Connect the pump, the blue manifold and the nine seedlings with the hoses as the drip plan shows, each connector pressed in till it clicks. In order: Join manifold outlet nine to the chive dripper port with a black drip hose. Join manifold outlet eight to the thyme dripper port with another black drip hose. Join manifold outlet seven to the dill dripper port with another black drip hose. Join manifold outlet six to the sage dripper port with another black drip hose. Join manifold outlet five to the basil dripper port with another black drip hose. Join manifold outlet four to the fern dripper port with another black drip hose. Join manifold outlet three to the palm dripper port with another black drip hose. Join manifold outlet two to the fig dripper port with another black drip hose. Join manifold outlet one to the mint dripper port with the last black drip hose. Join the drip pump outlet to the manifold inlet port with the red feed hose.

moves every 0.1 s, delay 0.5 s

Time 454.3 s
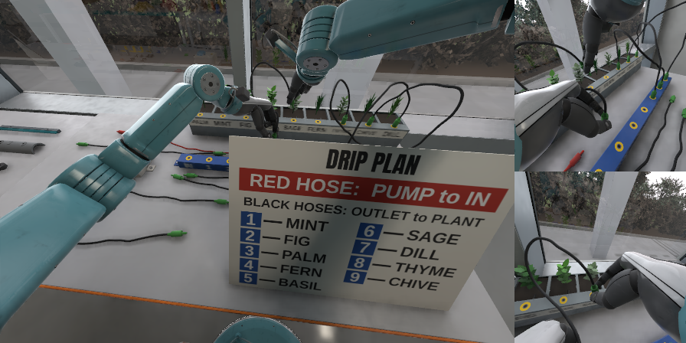C551 R526566372469590529568500574002t513535624i516559625m506544565e572500290 L511584351545584470447498415002t515466624i516441625m507456566e429567296 E500550

R515502507509500511500e534515499 L541497487496502493500
R517506509510499513500e536523501 L545497486495502492500
R516514509509499512500t502507498e537531501 L543504486495502492500
R513521509508499511500t502506499e530534503 L538512487496502492500
R508526506506499508500t502507498i501493498e520535504 L527520490497502494500
R503525504504500505500t501506499i500494499e513531504 L517521493498501496500
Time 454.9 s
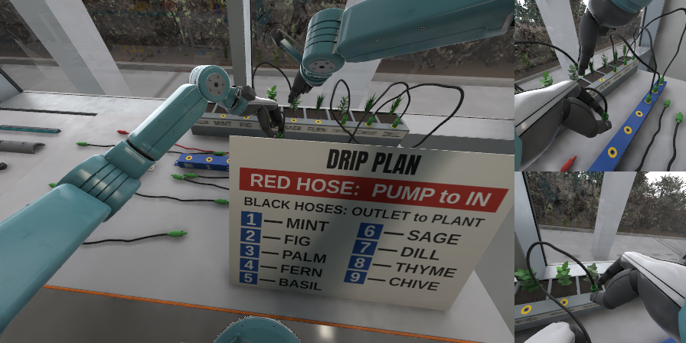C551 R527566373464587533568500574002t513535624i516559625m506544565e577502290 L517583350548581467445498416002t516466624i516441625m507456566e433568297 E500550

R501515501502500503500e507519502 L508514495
Ri501494498
hold
L500500500
hold
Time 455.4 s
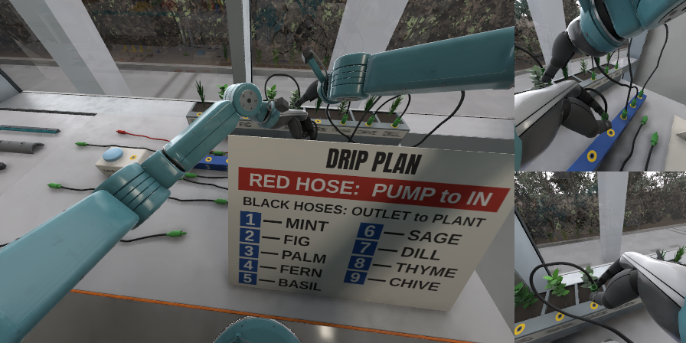C551 R533573377448573544566502575002t514535624i516559625m506544565e593516290 L538586342556572459442499419002t516466624i516441625m507456566e445572295 E500550

hold
R506495498497496500500 L500499500499499500500
R513489495493489501500 L500497500498497500500
R517485493490485502500 L501496500498496500500
R516484494490483502500t501508497 L501497499498496500500
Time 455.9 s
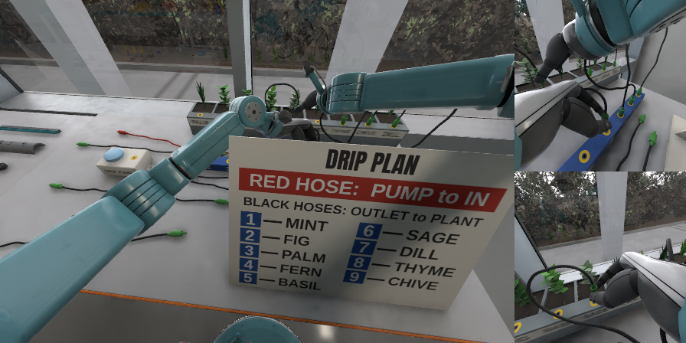C551 R534578378446571546566503575002t514535625i516559625m506544566e594522291 L540590341557570458442499419002t516466624i516441625m507456566e447574294 E500550

R510482498490483501500t501509497i501493498 L501497500498495499500
R504482503490484501500t500506498i500495499m500500499 L501496501498495499500
R487484512493487501500 L502494502498495500500
R469489523496493501500i501494498m501500500 L503493503499496500500
R467495521501502500500t501505499m500500501 L501491502500497500500
